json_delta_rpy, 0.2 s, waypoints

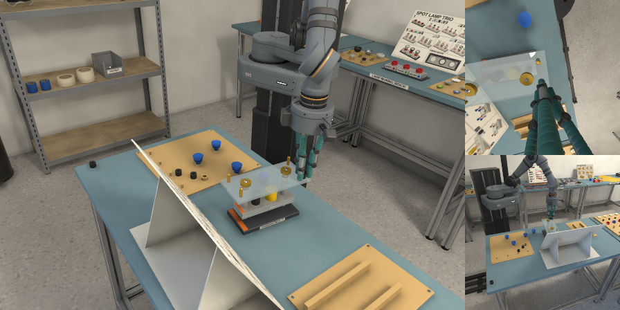R 419 326 131, 0 0 -100, -99 -11 0, 19. Base. Camera 1168 622 678, -69 -48 -54, -58 81 2

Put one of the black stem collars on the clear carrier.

{"arm": {"position": {"x": 0.0, "y": 0.0, "z": 0.2}, "grip": 0.24}}
